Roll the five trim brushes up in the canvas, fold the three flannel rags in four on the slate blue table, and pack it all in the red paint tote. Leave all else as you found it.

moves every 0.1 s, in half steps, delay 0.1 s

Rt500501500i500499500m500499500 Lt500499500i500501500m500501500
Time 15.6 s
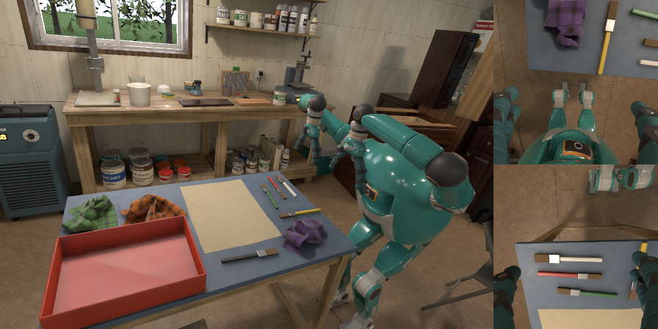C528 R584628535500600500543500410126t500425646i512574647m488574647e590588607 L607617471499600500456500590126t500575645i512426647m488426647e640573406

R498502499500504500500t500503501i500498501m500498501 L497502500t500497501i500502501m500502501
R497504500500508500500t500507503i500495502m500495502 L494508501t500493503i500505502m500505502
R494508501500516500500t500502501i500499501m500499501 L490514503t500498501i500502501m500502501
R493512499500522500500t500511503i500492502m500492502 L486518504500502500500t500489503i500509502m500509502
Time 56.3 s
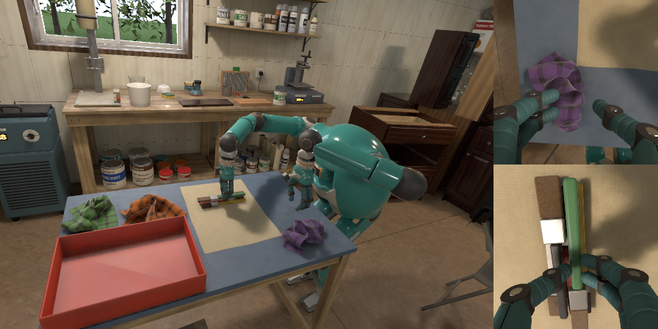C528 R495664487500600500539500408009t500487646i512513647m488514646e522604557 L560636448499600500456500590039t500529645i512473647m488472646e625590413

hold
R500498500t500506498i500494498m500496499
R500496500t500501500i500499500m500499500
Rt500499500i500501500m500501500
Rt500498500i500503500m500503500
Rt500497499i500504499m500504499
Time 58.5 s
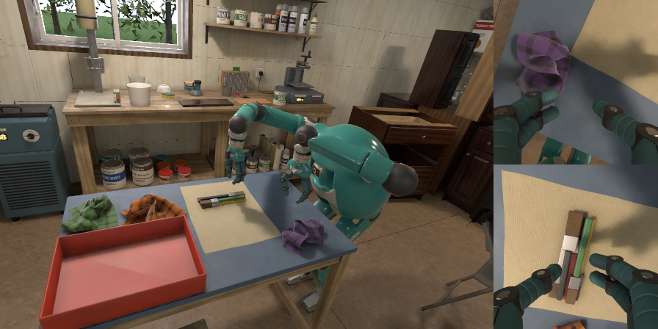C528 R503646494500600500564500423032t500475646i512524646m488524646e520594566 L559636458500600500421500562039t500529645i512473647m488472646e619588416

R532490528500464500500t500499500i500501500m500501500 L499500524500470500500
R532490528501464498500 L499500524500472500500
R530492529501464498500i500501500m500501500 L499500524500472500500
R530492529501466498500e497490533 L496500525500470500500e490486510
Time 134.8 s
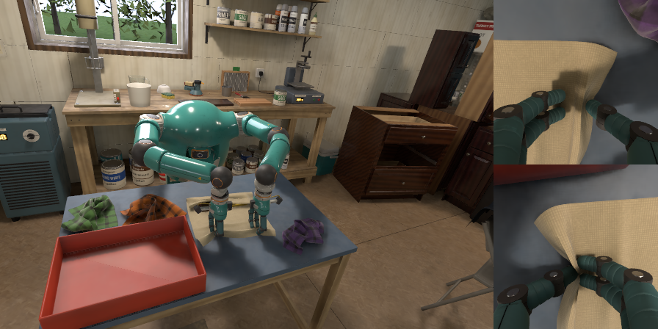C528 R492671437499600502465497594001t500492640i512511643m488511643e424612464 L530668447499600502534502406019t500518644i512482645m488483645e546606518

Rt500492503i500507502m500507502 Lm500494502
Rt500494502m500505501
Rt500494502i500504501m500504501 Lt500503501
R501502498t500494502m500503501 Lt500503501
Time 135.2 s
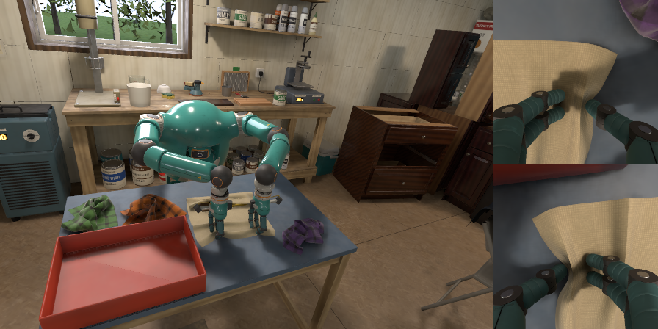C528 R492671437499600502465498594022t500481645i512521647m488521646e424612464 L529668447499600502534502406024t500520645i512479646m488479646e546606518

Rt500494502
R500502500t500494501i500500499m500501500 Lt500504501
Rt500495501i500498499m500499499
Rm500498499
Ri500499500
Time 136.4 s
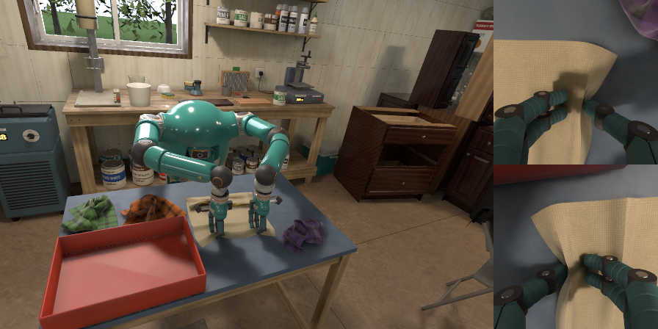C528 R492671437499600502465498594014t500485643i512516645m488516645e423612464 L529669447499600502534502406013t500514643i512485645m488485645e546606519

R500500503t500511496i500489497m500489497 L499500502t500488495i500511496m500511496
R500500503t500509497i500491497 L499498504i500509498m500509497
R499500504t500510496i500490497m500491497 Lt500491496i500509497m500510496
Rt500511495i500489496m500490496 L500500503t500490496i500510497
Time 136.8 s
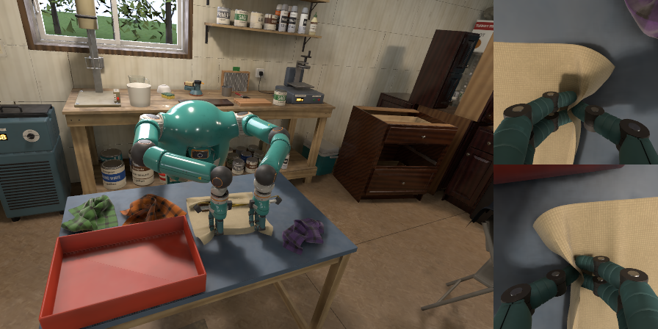C528 R492671438499600502465497594000t500495640i512508643m488507643e423612464 L529669448499600502534502406000t500504639i512493643m488493643e547606519

R498500503m500489496 L498500503i500510496m500511496
R498500503t500512494i500488495 Lt500489495
Rm500489495 Lt500488494i500511495m500512495
Rm500488495 L502500501i500512495
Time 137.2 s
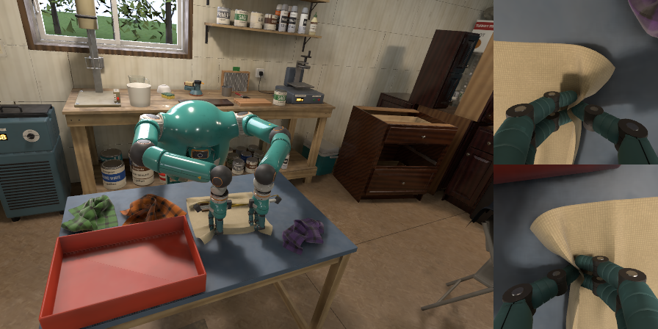C528 R491671439499600502465497594000t500495641i512507644m488507644e422612464 L529669449499600502534502406000t500504641i512493644m488493644e547606519

Rt500513494i500488495 Lm500513495
hold
Ri500487494 Lm500513494
Rt500514493m500487494 Lt500487493i500512494
hold
Ri500486494
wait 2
R500492500498500499500 L499492502498500499500m500513494
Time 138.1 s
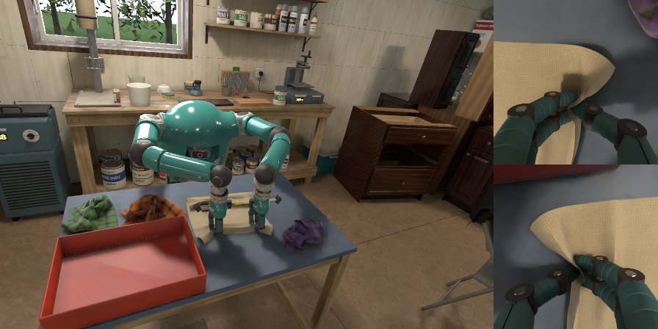C528 R491671439499600503465497594000t500496642i512507645m488507645e422612464 L529669449499600502534502406000t500504641i512494644m488494645e548606519

R500482500496500499500 L499480504
R500468500494500498500 L499466507496500499500
R500460503494500498500m500486493 L498460509494500498500
R499456504494500498500 L497456510492500497500i500513494
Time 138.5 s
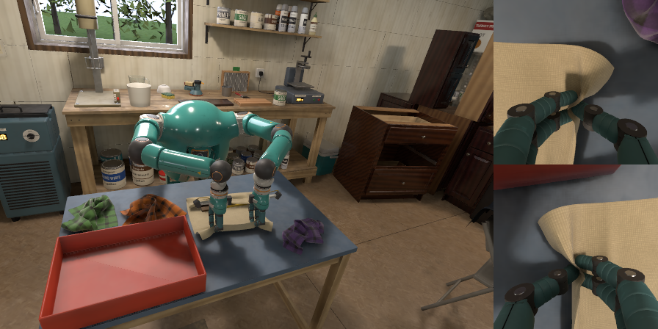C528 R491666439500600499466501594000t500496642i512507645m488507645e421610464 L529664450500600499534499406000t500504641i512494644m488494645e549603521

R497458508494500498500 L496456512494500498500
R496458512494500498500 L494456513494500498500
R495458516494500498500 L495458516494500498500t500486493
R494462518494500498500 L492460519494500498500
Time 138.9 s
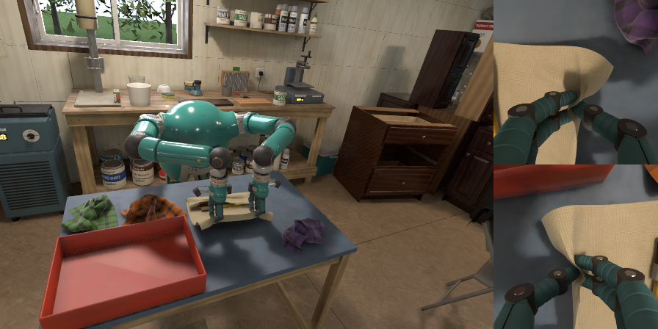C528 R491657441502600495465506594000t500496642i512507645m488507645e418605464 L527654453503600494534494406000t500504641i512494645m488494645e552597524

R492462519494500498500e480474502 L493460522496500499500
R491464524494500498500e482468504 L491462524496500499500m500514493
R490466525494500498500t500515492e479472504 L492464527494500498500
R489470527494500498500e480480502 L490468528494500498500
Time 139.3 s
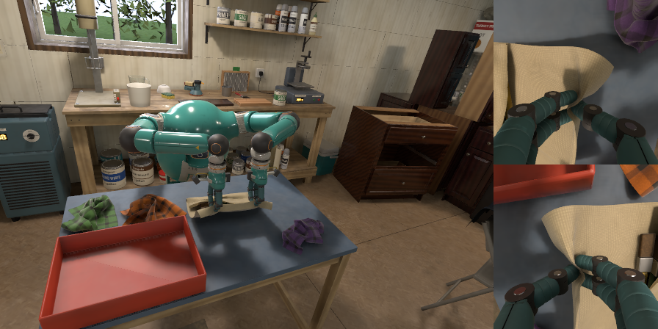C528 R489649445504599490466511593000t500496642i512507645m488507645e414599464 L526646458504599490534490407000t500503642i512494645m488494645e556591529

R489470530494500498500i500485493e480484502 L490466528494500498500
R488472531494500498500 L489470530494500498500
R488476534494500498500 L488474534496500499500
R487476536494500498500 L487474536496500499500
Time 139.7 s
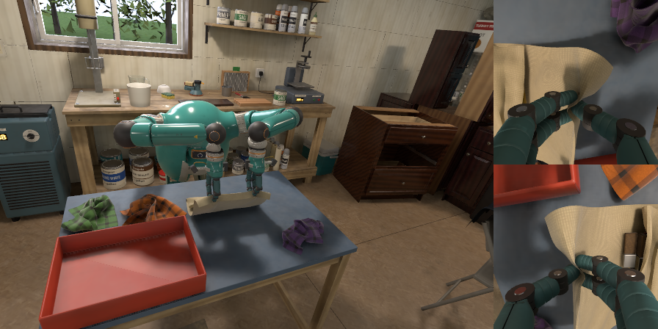C528 R486643452506599485466516593000t500496642i512508645m488507645e410596465 L523640464505599486534485407000t500503642i512494645m488494645e559586534

R487480536496500499500 L487476538494500498500
R486484537496500499500 L487480538494500498500e512476527
R486486537494500498500 L487482538496500499500
R485486539494500498500 L486486540494500498500
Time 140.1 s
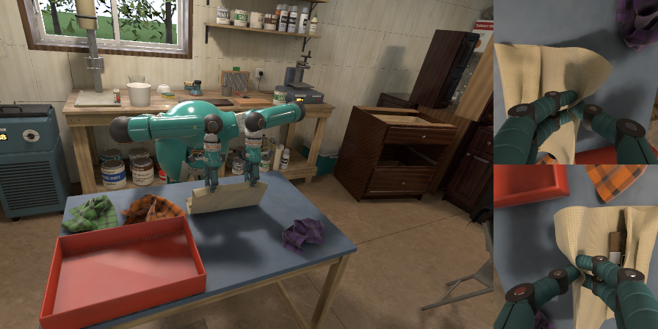C528 R483639460507598481466521592000t500496642i512508645m488507645e406593465 L520635473507598481534480408000t500503642i512494645m488494645e562582540

R486488540494500498500 L485488542492500497500
R486488540494500498500 L487488543492500497500
R486488540493500499500 L487488543494500498500
R486490540493500499500e492480507 L486490540494500498500
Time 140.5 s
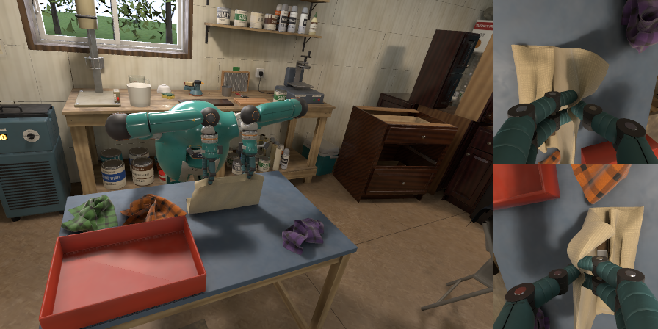C528 R480636468509597476466526591000t500496642i512508645m488507645e403590466 L517632482509597476533474409000t500503642i512494645m488494645e565579546

R486490537494500498500 L486490540494500498500
R486492530 L488490534494500498500
R490494523498500499500 L491494524496500499500
R496496512 L497496510
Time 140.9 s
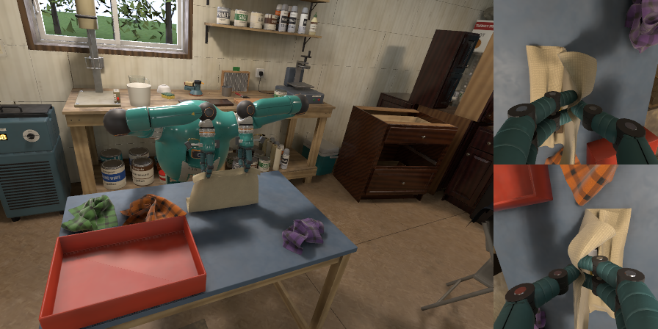C528 R477634475511595472467530590000t500496642i512508645m488507645e402587467 L514630489511595471533469411000t500503642i512494645m488494645e567576550

hold
L502500501
hold
hold
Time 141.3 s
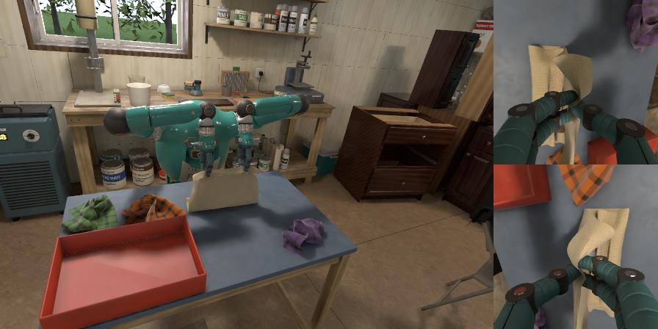C528 R477633476511595472467530589000t500496642i512508645m488507645e402586467 L514630490510595471533469411000t500503642i512494645m488494645e567576551

hold
hold
hold
hold
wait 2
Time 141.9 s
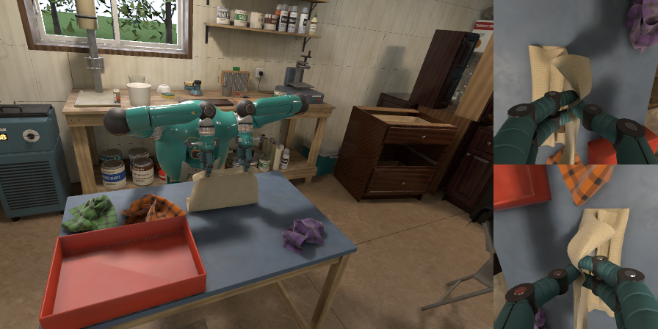C528 R477633476511595472467530589000t500496642i512508645m488507645e402586467 L514630490510595471533469411000t500503642i512494645m488494645e567576551

hold
R499498502
R498496503497500500500 L499498502498500499500
R498492506 L499496504
R497490508498500499500 L498494506498500499500
R495488509498500499500 L498494506498500499500
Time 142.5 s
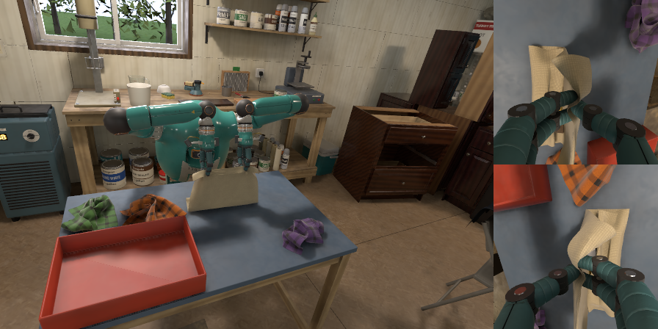C528 R477633477511595471467531589000t500496642i512508645m488507645e402586468 L514630491511595470533468411000t500503642i512494645m488494645e567575551

R495490509 L498496506498500499500
R497490510497500500500 L499496507497500500500
R498490509 L499496507497500500500
R498492506498500499500 L499496504
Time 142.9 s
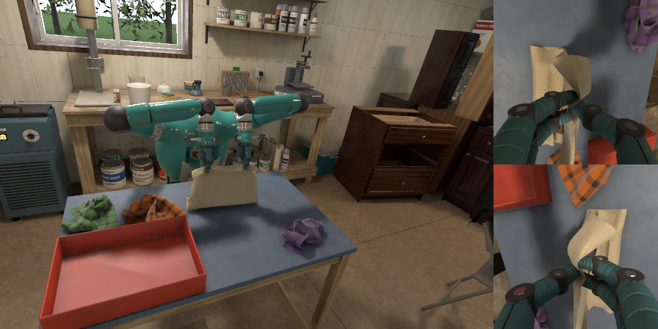C528 R476630479511594469467533588000t500496642i512508645m488507645e402584468 L513629492511594469532467411000t500503642i512494645m488494645e567575552

R496494505 L499496502498500499500
L499498502
hold
hold
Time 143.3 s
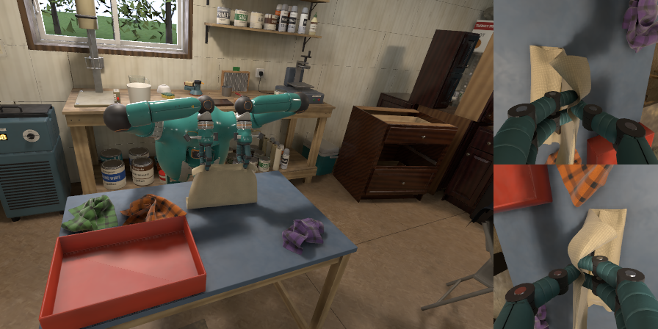C528 R476629480512594469467534588000t500496642i512508645m488507645e401584469 L513628493512594468532466412000t500503642i512494645m488494645e567574552

hold
hold
hold
R498502506 L499502507502500501500
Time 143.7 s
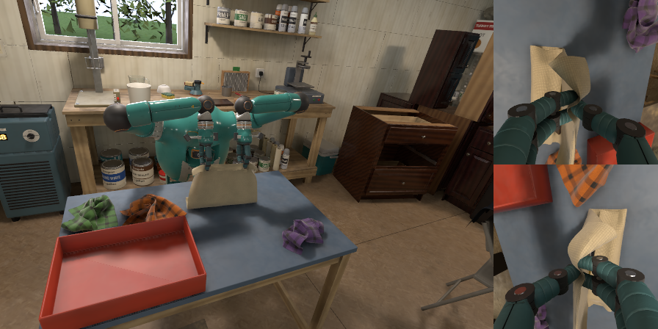C528 R476629480512594469467534588000t500496642i512508645m488507645e401584469 L513628493512594468532466412000t500503642i512494645m488494645e567574552

R493504515502500501500 L496506515
R490508525504500501500 L491508524504500501500
R488510531506500502500 L488510531506500502500
R487514533506500502500 L488512534506500502500
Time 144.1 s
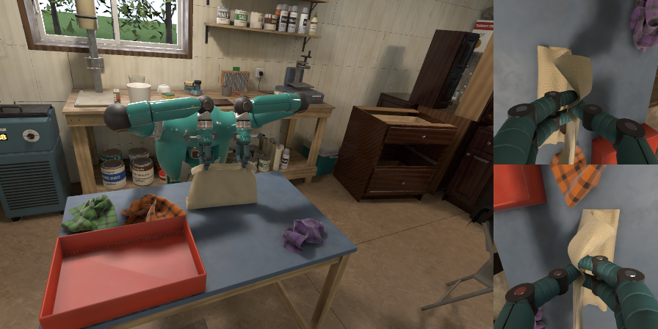C528 R474631485511595471467531589000t500496642i512508645m488507645e402584469 L511630497511595470533469411000t500503642i512494645m488494645e568574553

R488516534506500502500 L490514533506500502500e499494507
R488518531508500503500 L490516533506500502500
R489518530508500503500e502498501 L488518531506500502500
R489520530506500502500 L489522530508500503500
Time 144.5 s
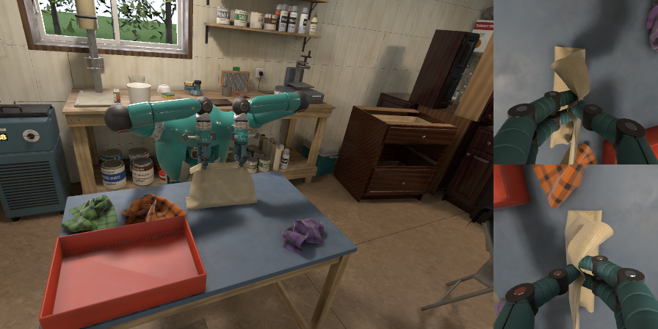C528 R472634491509596475466527590000t500496642i512508645m488507645e402584468 L509633504509596474533472410000t500503642i512494645m488494645e568574554

R489522527506500502500 L490522528508500503500
R489524527506500502500 L492524527506500502500
R490526525508500503500 L492526527507500501500
R491528524508500503500 L491528524509500502500
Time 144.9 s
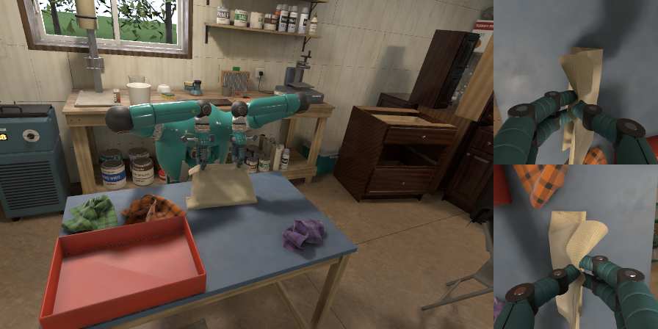C528 R469639497508597479466522591000t500496642i512508645m488507645e403585468 L507638510508597479533477409000t500503642i512494645m488494645e569575554

R493530522506500502500 L493530522508500503500
R494532521507500501500 L494532521506500502500
R494532518507500501500 L494532518506500502500
R493534515506500502500 L493532515506500502500e499506492
